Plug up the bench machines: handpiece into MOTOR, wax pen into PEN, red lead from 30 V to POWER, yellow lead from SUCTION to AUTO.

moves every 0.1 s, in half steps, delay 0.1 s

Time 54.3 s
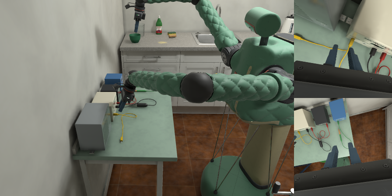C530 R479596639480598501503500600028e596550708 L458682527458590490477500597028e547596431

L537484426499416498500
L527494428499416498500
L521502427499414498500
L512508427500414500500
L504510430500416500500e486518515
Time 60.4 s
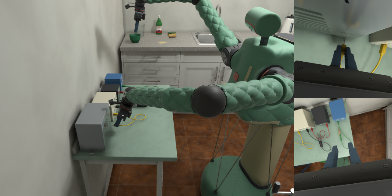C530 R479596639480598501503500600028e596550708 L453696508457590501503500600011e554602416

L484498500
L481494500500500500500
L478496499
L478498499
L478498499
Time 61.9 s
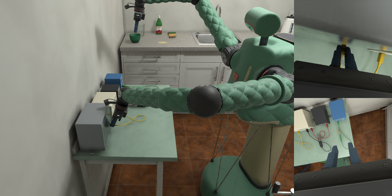C530 R478596639480598501503500600028e596550708 L447696508457590501503500600011e552603419

L503496498500500500500
hold
hold
hold
L505496497500500500517
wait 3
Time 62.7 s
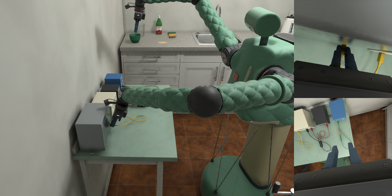C530 R478596639480598501503500600028e596550708 L447696508457590502504500600011e552603419

hold
hold
hold
hold
L503496501
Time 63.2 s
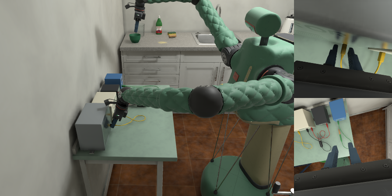C530 R479596639480598501503500600028e596550708 L448696507457590501503500600028e553603419

L509486499
L518472499
L536448497
L555428497500500500524
L570414495
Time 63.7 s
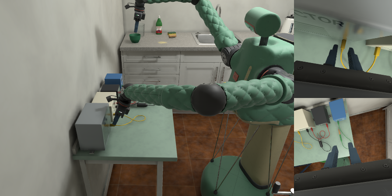C530 R478596639480598501503500600028e596550708 L452689508457590501503500600028e555600417

L577414496500500500539e534452475
L575422497
L566434497
L549450496
L533466496
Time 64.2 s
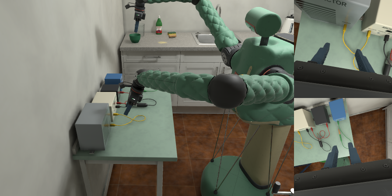C530 R479596639480598501503500600028e596550708 L470669507457590501503500600068e565588408

L518484499
L507492500500500500503
hold
hold
hold
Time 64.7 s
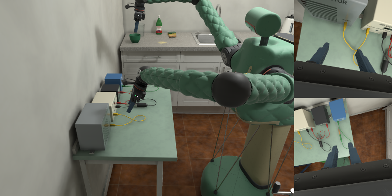C530 R478596639480598501503500600028e596550708 L473667507457590501503500600071e568585406

hold
hold
hold
hold
hold
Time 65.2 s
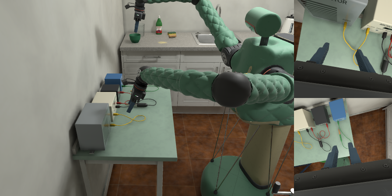C530 R479596639480598501503500600028e596550708 L473667507457590501503500600071e568585406

hold
hold
hold
hold
hold
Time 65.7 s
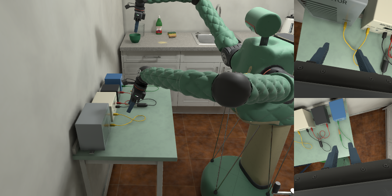C530 R478596639480598501503500600028e596550708 L473667507457590501503500600071e568585406

done
